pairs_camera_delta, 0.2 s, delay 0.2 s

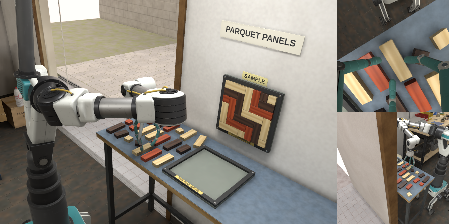R -111 153 1343, -5 89 46, 26 -43 87, 55, tips 0 -34 199, 30 17 199, -30 17 199. Base. Camera 797, 5 -89 -46

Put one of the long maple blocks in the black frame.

position x=-3 y=+15 z=+8 rotation rx=+0.0 ry=+0.0 rz=-0.1 grip=+1 thumb thumb_x=+0 thumb_y=+0 thumb_z=+0 index index_x=+0 index_y=+1 index_z=+0 middle middle_x=+0 middle_y=+1 middle_z=+0 | base forward=+0 left=+0 turn_left=+0.0
